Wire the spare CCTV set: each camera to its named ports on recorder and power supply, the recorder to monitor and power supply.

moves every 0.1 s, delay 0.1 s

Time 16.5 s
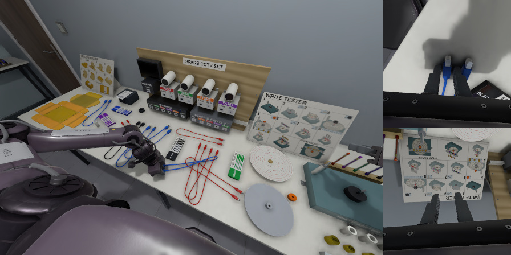C546 R632586310513561578401500517026e619537180 L463662326520598504479500598021e387562297 E524546

hold
hold
hold
hold
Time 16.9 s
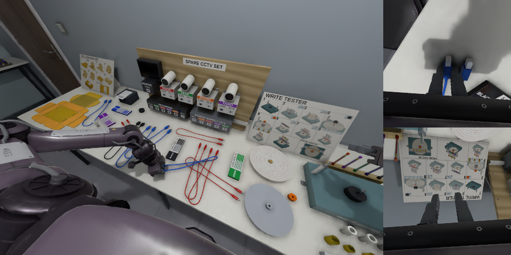C546 R632586310513561578401500517026e619537180 L463662326520598504479500598012e387562297 E524546

hold
L499498499
L496493500502501500500
L491489500504503501500
L484487500507505501500
L478488502509508500500
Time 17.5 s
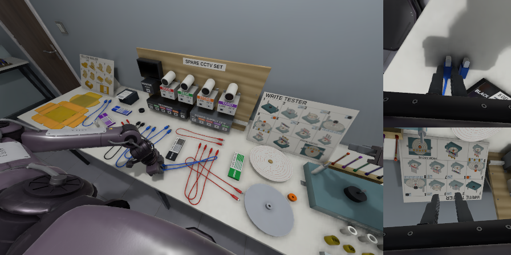C546 R632586310513561578401500517026e619537180 L461659326520598507481497598012e385559295 E524546

L471493503511510500500
L466497505512510500500
L464499506512510500500e492470473
L464499506513511499500
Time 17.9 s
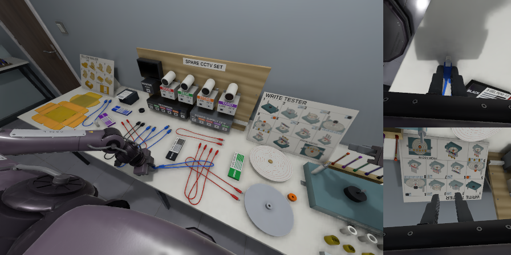C546 R632585310513561578401500517026e619537181 L447656329521595521497479598012e380542282 E524546

L465499506513511499500
L466499505512511500500
L470499505511510500500
L474500504510508500500
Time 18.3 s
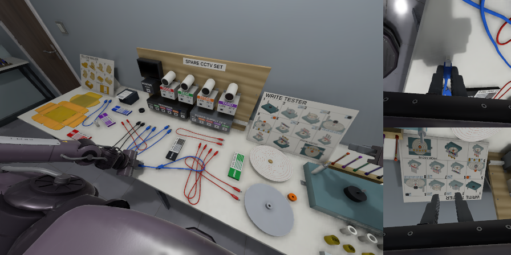C546 R632585310513561578401500517026e620537181 L432655332527590534513461591012e380532275 E524546

L480503502507506500500
L483506502505504499500
L487508502504504499500
L490507501503503499500
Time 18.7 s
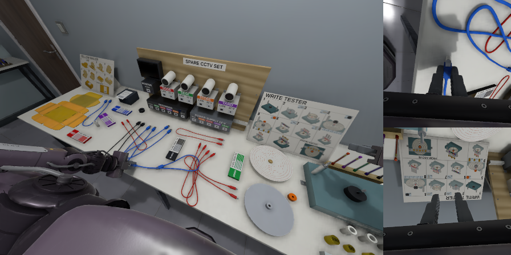C546 R632585310513561578401500517026e620537181 L424657333531586540519453586012e380531274 E524546

L495503500502501500500
hold
hold
hold
